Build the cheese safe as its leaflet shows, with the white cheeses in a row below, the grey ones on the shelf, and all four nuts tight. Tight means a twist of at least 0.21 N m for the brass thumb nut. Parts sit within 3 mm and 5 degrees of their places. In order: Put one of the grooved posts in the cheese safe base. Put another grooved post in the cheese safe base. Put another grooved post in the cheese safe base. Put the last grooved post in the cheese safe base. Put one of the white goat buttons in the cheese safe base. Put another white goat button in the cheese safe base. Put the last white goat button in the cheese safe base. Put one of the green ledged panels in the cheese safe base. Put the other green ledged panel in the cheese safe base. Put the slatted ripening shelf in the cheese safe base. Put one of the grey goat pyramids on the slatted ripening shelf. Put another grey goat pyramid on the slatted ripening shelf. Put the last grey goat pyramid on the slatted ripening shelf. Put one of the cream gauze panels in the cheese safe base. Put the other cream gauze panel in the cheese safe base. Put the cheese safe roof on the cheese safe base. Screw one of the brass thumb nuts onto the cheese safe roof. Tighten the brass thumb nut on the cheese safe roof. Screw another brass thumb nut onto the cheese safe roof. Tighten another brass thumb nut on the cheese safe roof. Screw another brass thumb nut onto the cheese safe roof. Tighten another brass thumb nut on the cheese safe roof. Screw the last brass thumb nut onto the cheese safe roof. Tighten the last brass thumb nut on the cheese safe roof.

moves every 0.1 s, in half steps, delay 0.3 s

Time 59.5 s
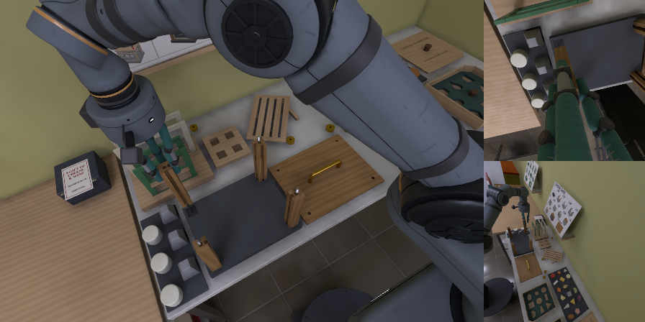C555 R450610326501600499553500585030e504524307

R500520500
R500508500
hold
hold
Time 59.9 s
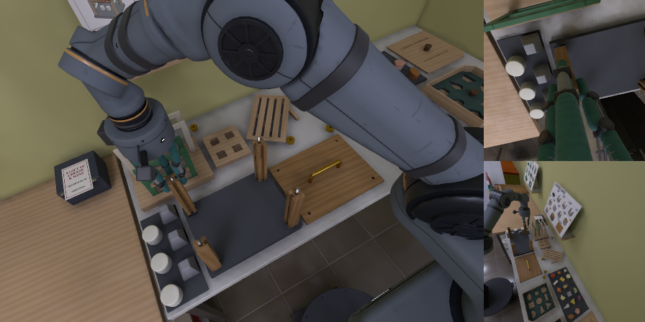C555 R450621326501600499553500585030e502528308

hold
R499502498
R499506498
R499506498
R500506500
R500506500
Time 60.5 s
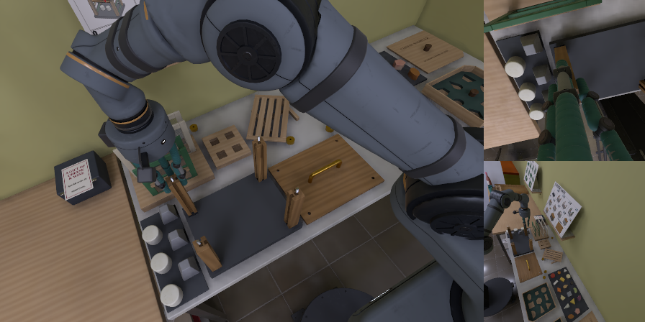C555 R450621326501600499553500585030e502528308

R500506500
R500506500
R500508500
hold
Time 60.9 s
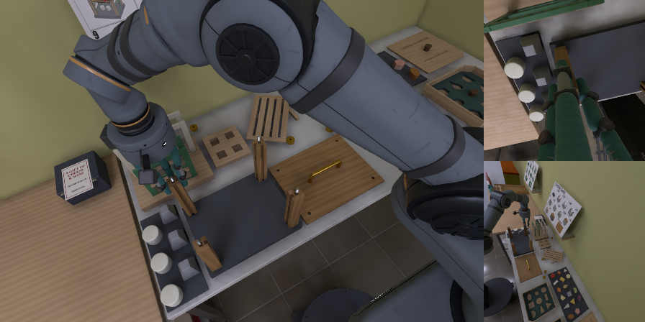C555 R449623326501600499553500585030e501529308

hold
hold
R500500500500500500515
R500500500500500500513
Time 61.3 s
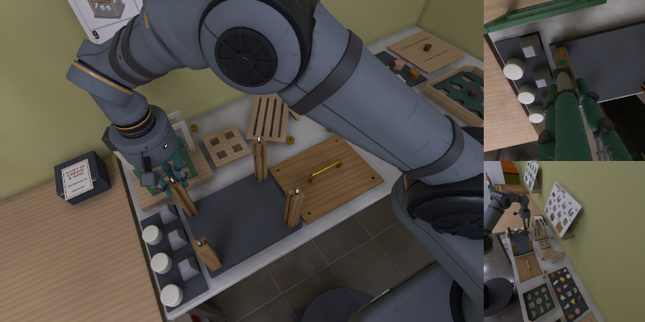C555 R449624326501600499553500585030e501530308

hold
hold
hold
hold
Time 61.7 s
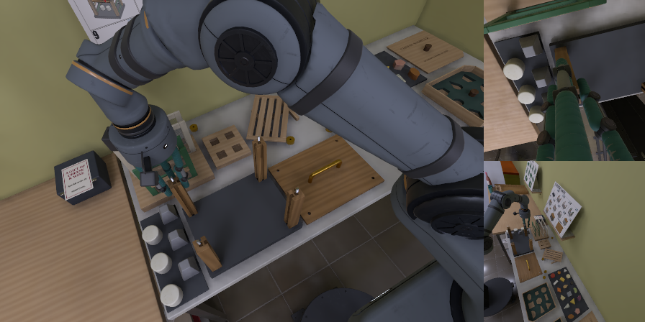C555 R449624326501600499553500585037e501530308

R500496500
R500490500
R500476500
R499456498
R494438494
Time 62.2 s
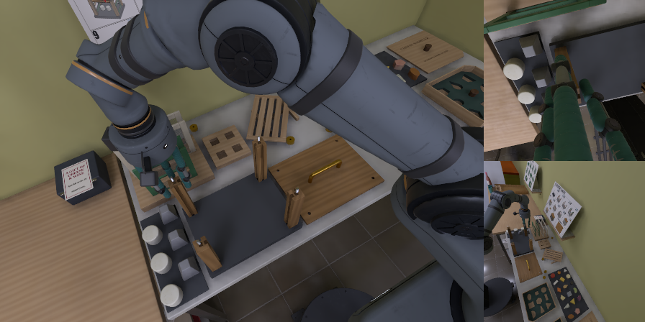C555 R450624326501600499553500585043e501529308

R485426488500496500500
R470432476500492500500
R453450461502488499500
R446486454502484499500
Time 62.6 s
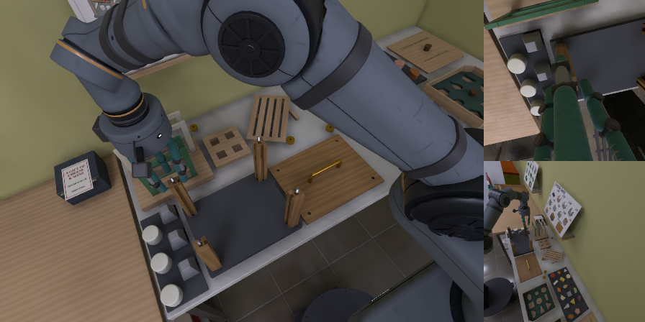C555 R449615325500600499553500585043e503526307

R447528456502482499500
R458562465500484500500
R469586475500484500500
R475598480501484502500
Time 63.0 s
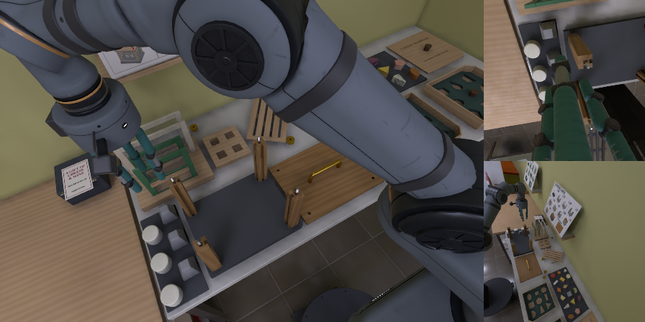C555 R440604318500600500545500589043e497526301

R475602480499484503500
R477598479499484503500e475560498
R478594481499484503500
R481580486499486503500
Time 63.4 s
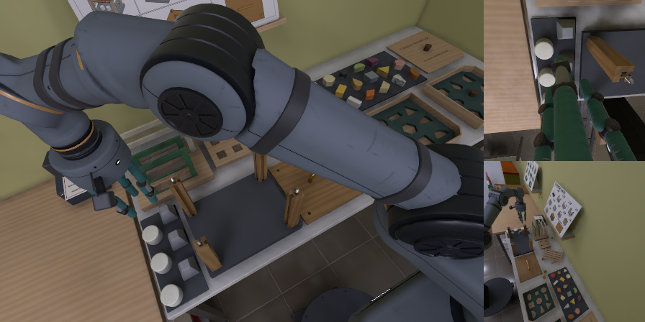C555 R433621312501600500534499594043e488535298

R486558490499490503500
R491532494501494502500
R498512497
hold
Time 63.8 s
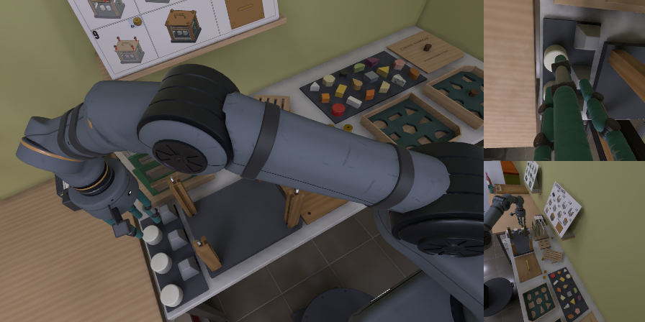C555 R429641308501600500523500597043e483548297

hold
R498508501500500500516
R497518502
R494532502
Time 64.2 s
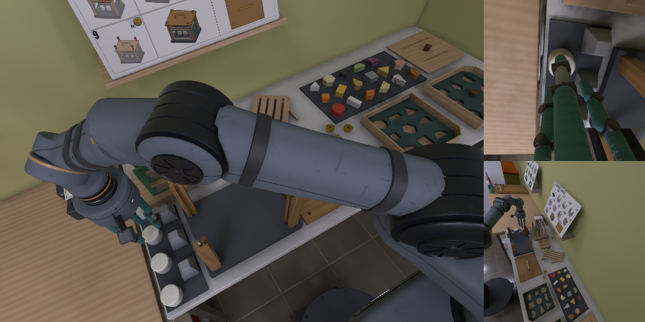C555 R427645307500600500521500598043e482550297

R494540502498500501500
R498542501
R498536501
R498524501
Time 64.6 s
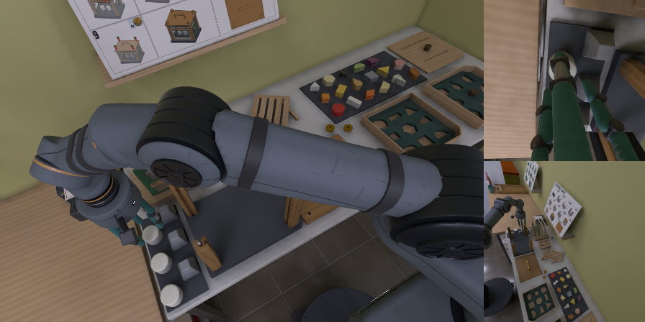C555 R427648307500600500521500598056e480553297

R500514500
R500506500
hold
hold
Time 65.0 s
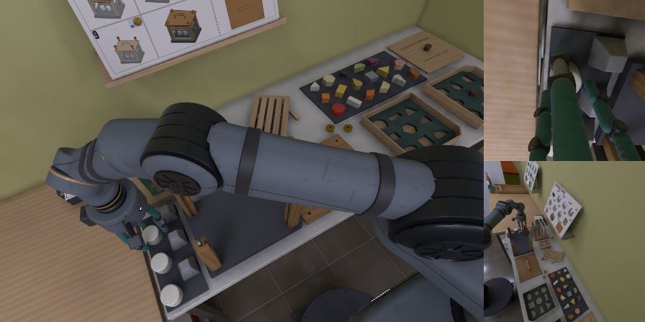C555 R426656308500600500520500598059e479558297

hold
R500502500500500500482
hold
R500502500
R500502500
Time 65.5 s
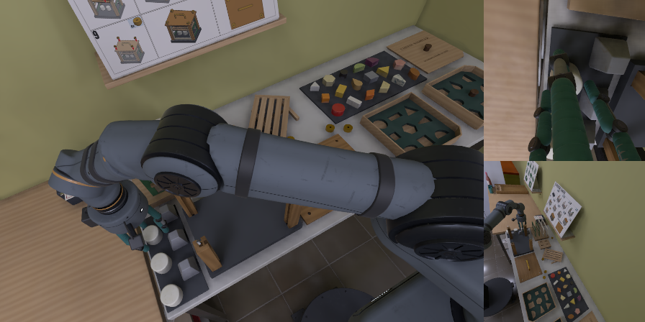C555 R426657308500600500520500598059e479559297

hold
R500498500
R500494500
R500484500500500500496
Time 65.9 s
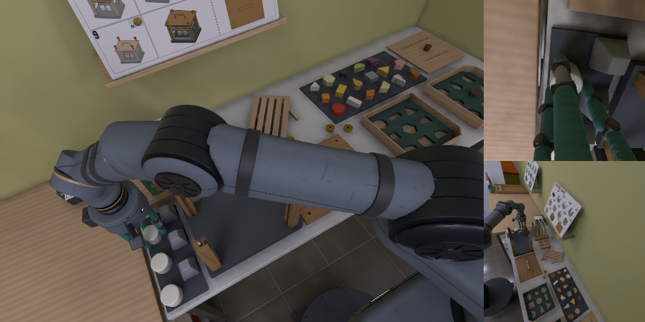C555 R426657308500600500520500598043e479559297

R506466501
R511446502
R519424504
R526408507
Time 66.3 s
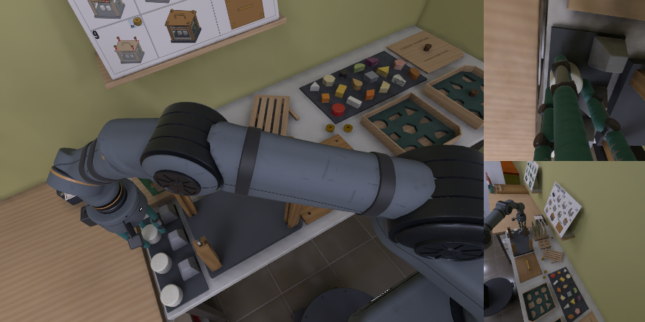C555 R427655308500600500521500598043e479558297

R526398507
R528396506
R529396508
R529396508
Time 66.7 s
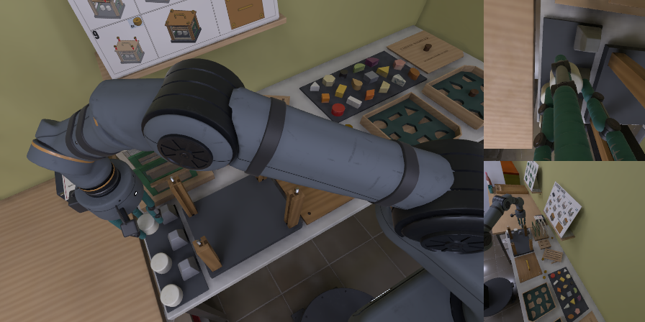C555 R431638309499600500521500598043e485545298

R532398508
R536406508e537456502
R551426512
R567448518
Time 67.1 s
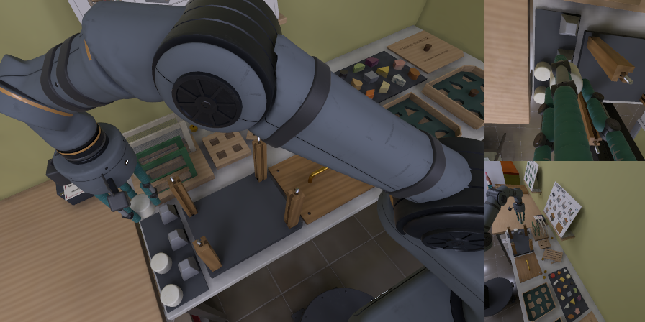C555 R437615310499600500521501598043e493531298

R586474523
R597496525
R597518525
R589538523
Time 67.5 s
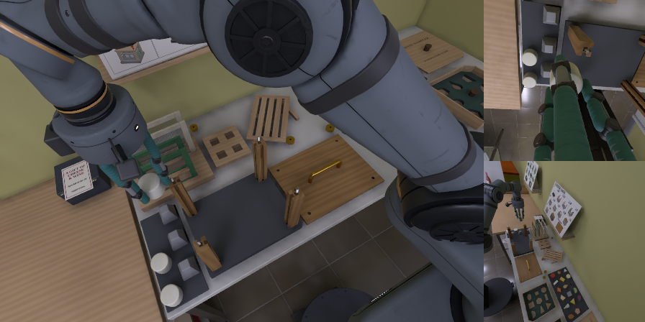C555 R449601313499600500520500598043e504520300

R575560520
R567576518
R563584516
R563584516500500500500
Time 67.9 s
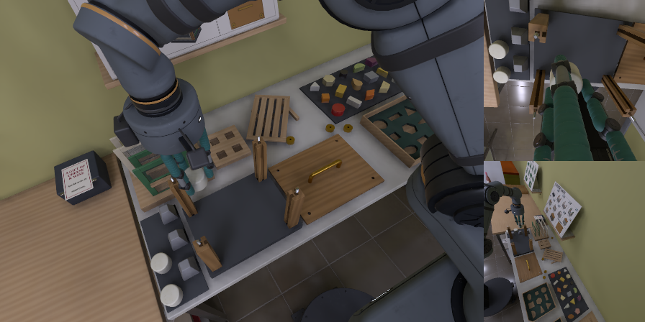C555 R469607318499600500521500598043e521513303

R563584516
R562584515
R559582514
R555574514
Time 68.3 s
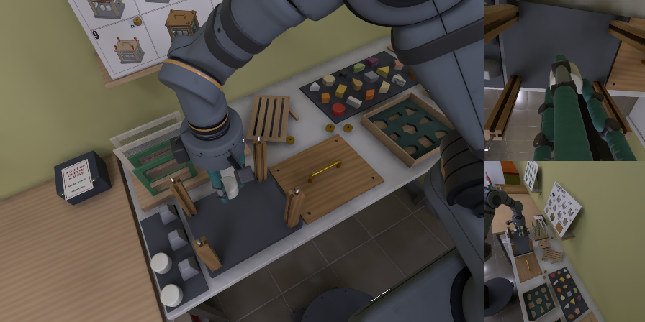C555 R482625322500600500520500598043e526514307

R541556512
R526534507
R514516503
hold
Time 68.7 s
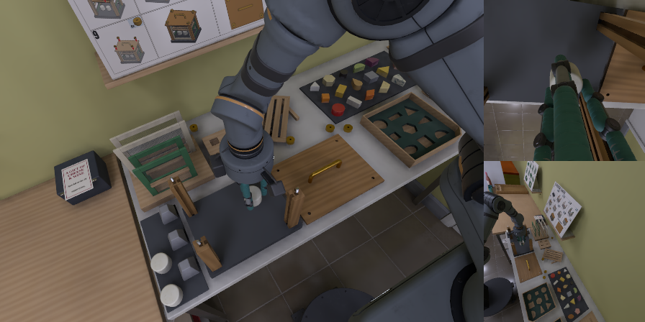C555 R494642325500600500521500598043e527520312

hold
hold
R500506500
R499514498
R501522497
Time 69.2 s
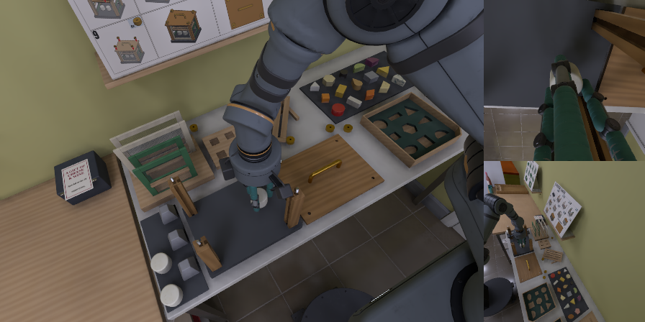C555 R497645326500600500520500598043e527522314

R501526497e494520502
R500524500
R500518500
R500512500
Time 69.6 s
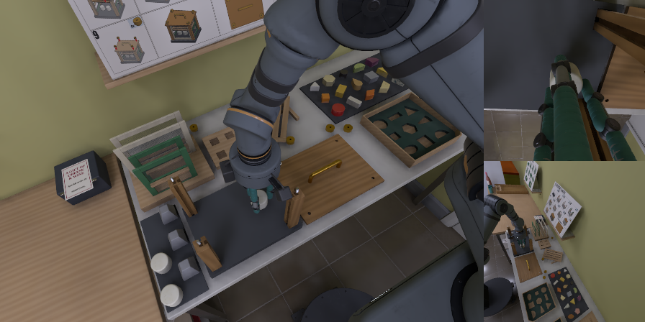C555 R497648326500600500521500598043e526524314

R500508500
hold
hold
hold
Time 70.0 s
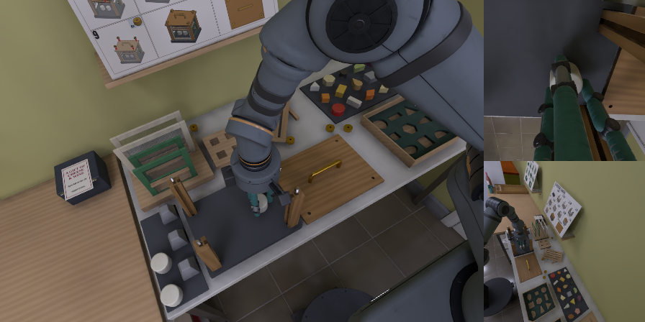C555 R497653325500600500520500598043e524528315

R500500500502500499514
R500500500502500499508
hold
hold
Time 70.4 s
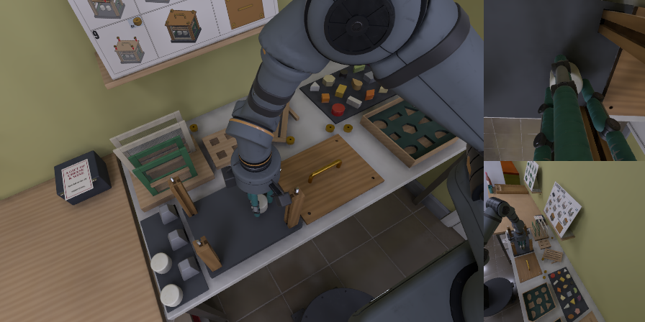C555 R497653326500600500521500598043e524528315

R500496500
R500488500
R499474498
R496456498
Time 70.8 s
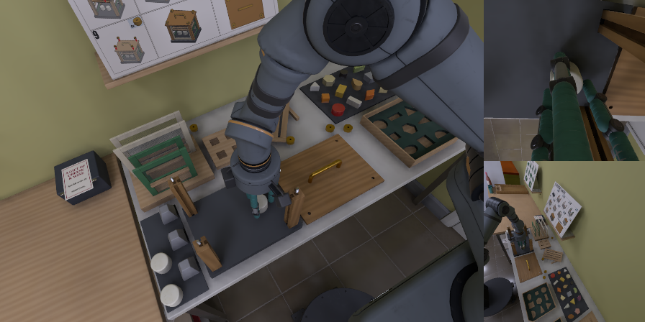C555 R497653325500600501520499598051e524528314

R482452490
R461460477
R438476464
R419492453
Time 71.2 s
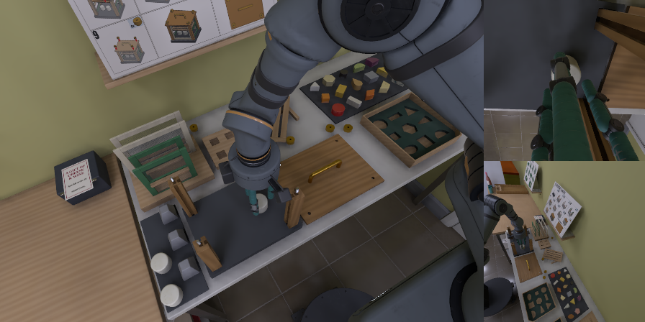C555 R496646325500600501521499598051e526524313

R410502446
R406502444
R406502444
R406504444
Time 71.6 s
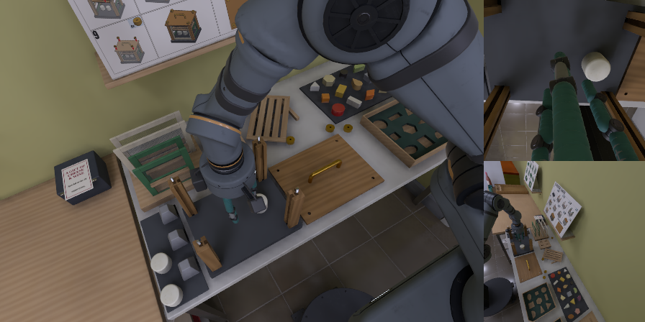C555 R482641317500600500521499598051e521522308

R406506444
R406510444
R406510444499500503500
R411510448
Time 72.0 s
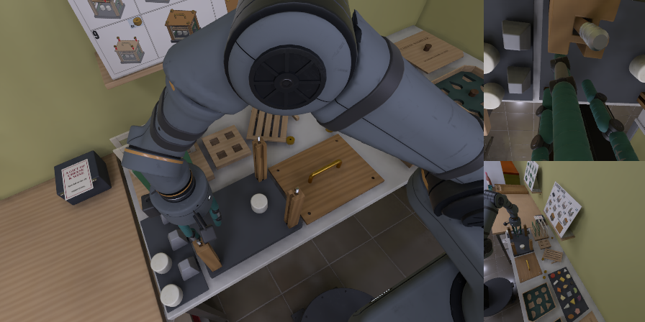C555 R462642304501600500521499598051e506528300

R427508457
R449506469
R470504484
hold
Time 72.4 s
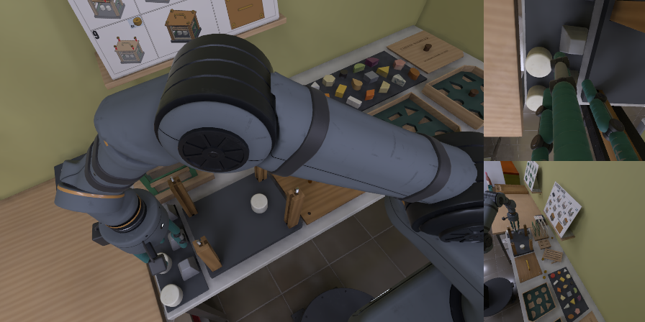C555 R442644293501600500521500598051e492536291

R497500499
hold
hold
R497508499500500500507
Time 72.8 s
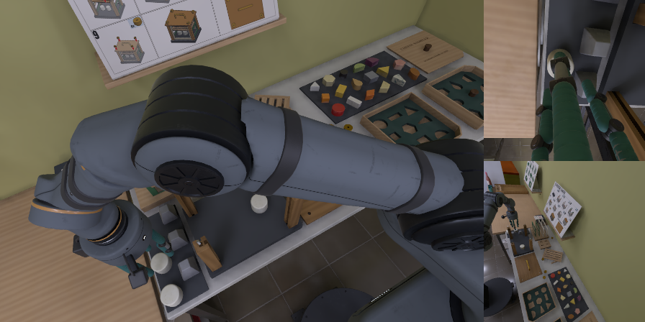C555 R437645290500600500521500598051e487540288

R496516501
R494530499
R493538500
R496540501
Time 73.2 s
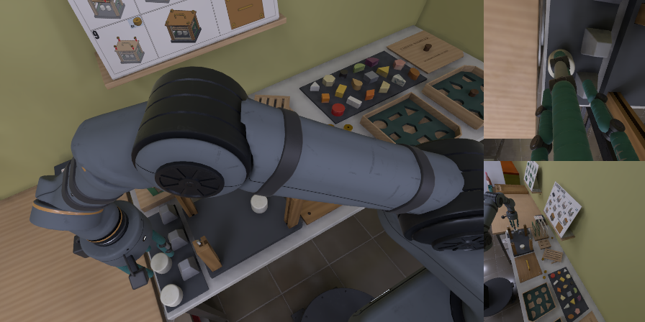C555 R437646289500600500521500598056e487540288

R498536501
R500526500
R500516500
Re504508502
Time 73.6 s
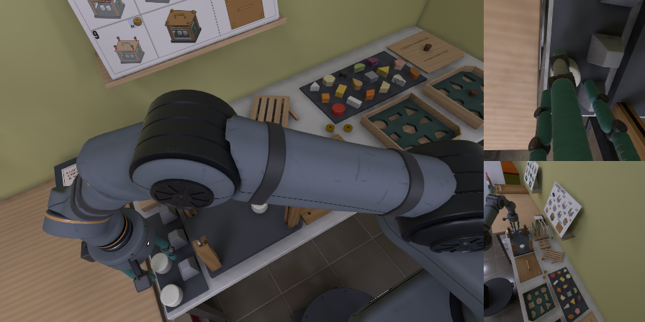C555 R436654289500600500521500598058e484546288

hold
hold
hold
R499502498500500500482
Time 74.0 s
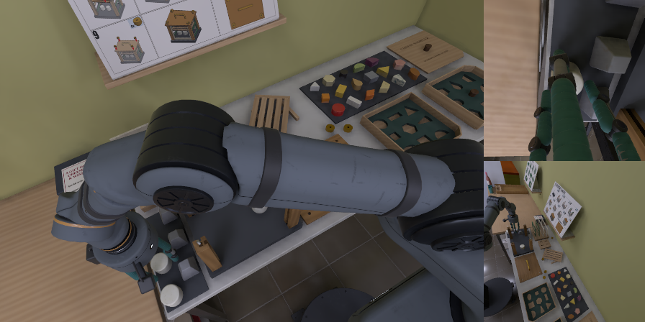C555 R435657289500600500521500598058e483549288

hold
R500502500
hold
hold
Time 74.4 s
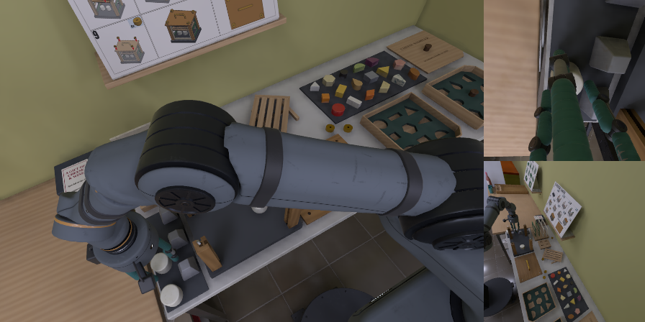C555 R436657289500600500521500598055e484549288

hold
R500494500500500500496
R501486502
R508472505500502500500
R515458509500504500500
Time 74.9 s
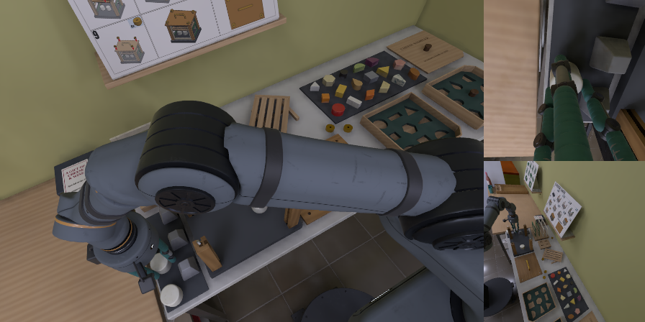C555 R435657289500600500521500598043e483549288

R524436515500508500500
R535424520500512500500
R546426527499514498500
R554438532501514497500
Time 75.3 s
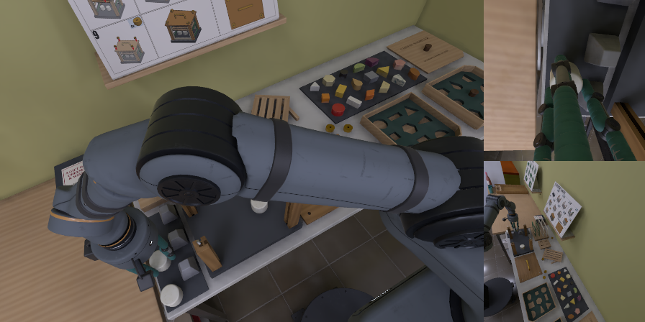C555 R437652290499600500522500598043e486544289

R564460540501514497500
R576480546501514497500
R582498549499514498500
R583512551499514498500
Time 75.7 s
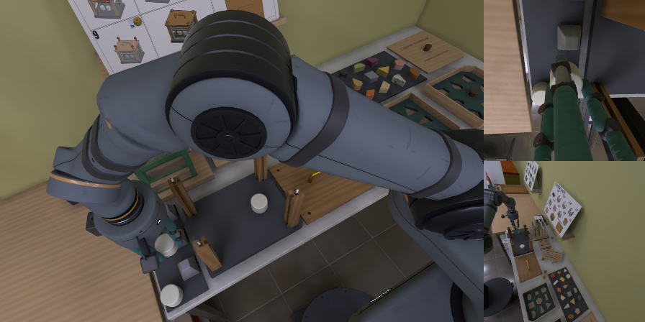C555 R446636296499600500531500595043e497531292

R580526550499514498500
R577534548499514498500
R574538545499514498500
R569536541500512500500
